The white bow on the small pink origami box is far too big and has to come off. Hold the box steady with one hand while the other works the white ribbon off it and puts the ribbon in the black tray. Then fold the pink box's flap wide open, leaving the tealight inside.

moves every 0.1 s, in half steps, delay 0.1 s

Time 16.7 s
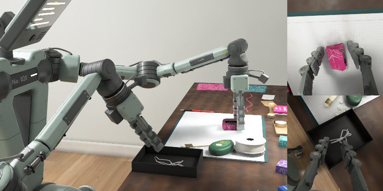C514 R501586490549582530552500415032e431578409 L574595557507600504490505401060e502562597

L487482493531498492500e505466491
L485482494533496492500e506466483
L485482492533496492500e507468475
L485482492533496492500e503470475
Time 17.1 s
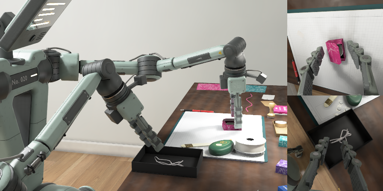C514 R501586490549582530552500415032e431578409 L571591556512595528494529404060e503556594

L487482493531496492500e503472473
L489484493528498495500e503472475
Re502506504 L491488495520498496500e502472482
L496494498510498497500e499482494
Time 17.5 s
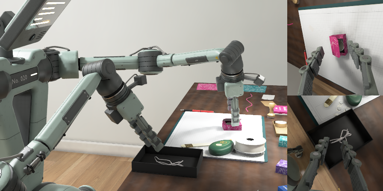C514 R501586490549582530552500415032e431578409 L569587554517586549498550413060e503550588

L498500500504500500500
hold
hold
R496492498500508502504 L502498514e498490514
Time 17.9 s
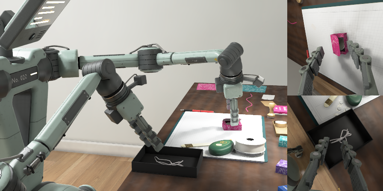C514 R501586490549582530552500415032e431578409 L568587554517584552499553415060e503547587

R492480497498516502511 L501496526498498500500e498480522
R488472497498522504500 L501490530e497480527
R483468496499526506518 L501486524e498480520
R481466496499528506500 L500482520e498472514
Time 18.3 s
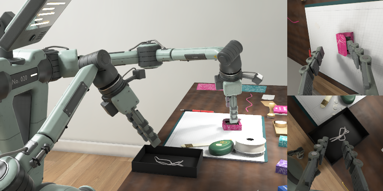C514 R499581489551583523540501409041e434576410 L569585559517584551500552415060e503544591

R481466496497528506509e531458509 L500482520e495472511
R483466494496528504500e524440501 L502480522e496476515
R483468496498526504505e518438500 L503484524e498480514
R485474496498522504500e514450502 L503490524e496482515
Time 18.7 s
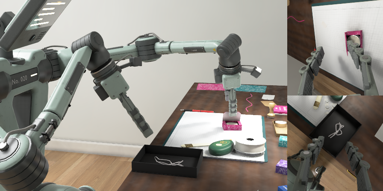C514 R495574488551585510520500402058e440567412 L569581564517584551500552415060e502539595

R490480497498516504500e510462503 L501494526e494486519
R496490498500508502500e506478501 L501500528e496488521
L503504526e496492519
L503510526e496496519
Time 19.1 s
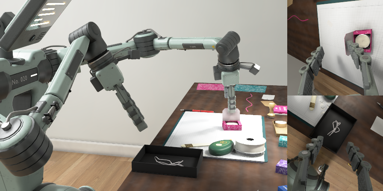C514 R493570487550586505510500400060e443558412 L569581570517584551500552415060e501535599

R500500500 L500510522e496494517
L501492506e496478500
L499468490e493464491
L489458487491504495500e488462515
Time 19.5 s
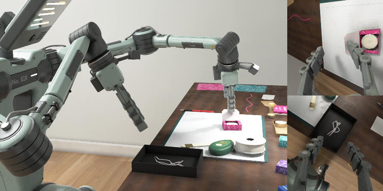C514 R493570487550586505510500401060e442558412 L570580572517584551500552415060e500533602

L479460494483506490500e477470551
L472466503477508489500
L470468501472512487500
L468468504472512485500
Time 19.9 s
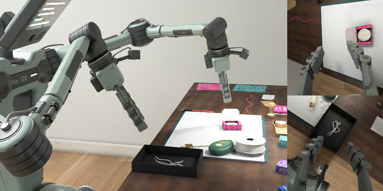C514 R493570487550586505510500401060e442558412 L565572572526589538498540408060e495527611

L468468506472512485500
L470468503472512487500
L470470503475510489500
L476476503479508490500
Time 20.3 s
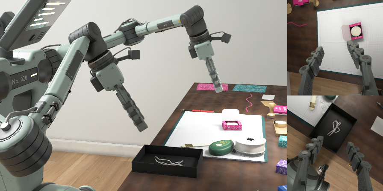C514 R493570487550586505510500401060e442558412 L558565572539591515492520402060e487528629

L482482502483508492500
L490490501
hold
L502500500500500500500
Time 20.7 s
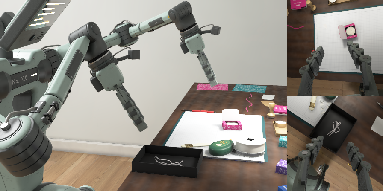C514 R493570487550586505510500401060e442558412 L554561573544590505489511401060e481530638

hold
hold
hold
hold
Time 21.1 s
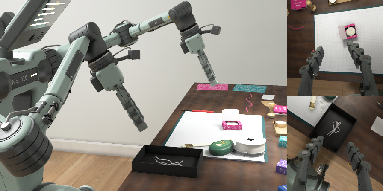C514 R493570487550586505510500401060e442558412 L555561573544590505489511401060e481530638

hold
hold
hold
hold
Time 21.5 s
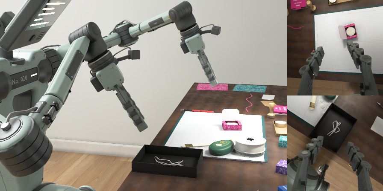C514 R493570487550586505510500401060e442558412 L555561573544590505489511401060e481530638

hold
hold
hold
hold
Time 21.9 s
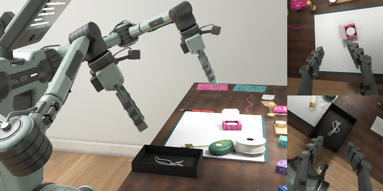C514 R493570487550586505510500401060e442558412 L555561573544590505489511401060e481530638

done
